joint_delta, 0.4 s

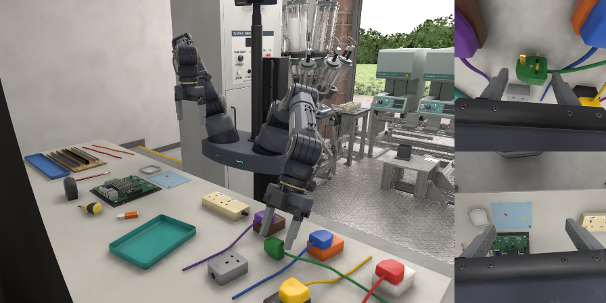R joints -32 38 15 73 -23 85 50, 443 49 237, 0 0 -100, 0 100 0, 110. L joints 34 57 1 35 0 59 -48, 650 558 48, 42 -7 -91, 17 99 0, 68. Torso joints 452. Camera 1241 934 502, -71 -63 -32, -66 75 -3

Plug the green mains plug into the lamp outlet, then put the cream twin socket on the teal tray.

L500511500489500500500500
